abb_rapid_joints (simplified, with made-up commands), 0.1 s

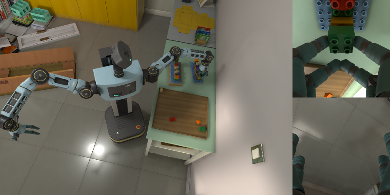R joints 32 131 -57 84 -54 79 50, 214 -670 229, 0 0 -100, 0 100 0, 112, tips 19 -66 131, 19 66 131, -19 66 131, -19 -66 131. L joints 88 127 -100 55 -69 82 -2, 39 750 90, 23 -8 -97, 29 96 -1, 26, tips 19 21 131, 19 -21 131, -19 -7 127, -19 6 126. Torso joints 640. Base. Camera 747 -87 1358, -44 19 -88, 31 95 5
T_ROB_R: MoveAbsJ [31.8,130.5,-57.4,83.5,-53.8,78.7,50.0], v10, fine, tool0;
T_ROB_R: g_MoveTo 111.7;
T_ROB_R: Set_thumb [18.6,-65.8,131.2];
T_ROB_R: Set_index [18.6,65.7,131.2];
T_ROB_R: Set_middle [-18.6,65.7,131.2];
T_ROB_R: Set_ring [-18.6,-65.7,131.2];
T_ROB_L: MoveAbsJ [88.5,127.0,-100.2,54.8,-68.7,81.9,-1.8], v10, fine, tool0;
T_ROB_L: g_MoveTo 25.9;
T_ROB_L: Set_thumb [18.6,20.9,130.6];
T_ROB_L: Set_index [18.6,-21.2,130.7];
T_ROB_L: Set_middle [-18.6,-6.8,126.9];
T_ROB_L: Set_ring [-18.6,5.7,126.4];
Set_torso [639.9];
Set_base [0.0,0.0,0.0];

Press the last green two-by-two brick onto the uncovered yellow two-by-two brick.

T_ROB_R: MoveAbsJ [31.8,130.7,-57.3,83.6,-53.8,78.9,50.0], v10, fine, tool0;
T_ROB_L: MoveAbsJ [89.2,126.7,-100.9,54.4,-68.9,81.7,-2.1], v30, fine, tool0;
T_ROB_L: g_MoveTo 10.7;
T_ROB_L: Set_thumb [18.6,9.7,127.5];
T_ROB_L: Set_index [18.6,-1.3,123.7];
T_ROB_L: Set_middle [-18.6,-2.7,124.8];
T_ROB_L: Set_ring [-18.6,0.9,124.3];
Set_base [-0.1,0.0,0.0];
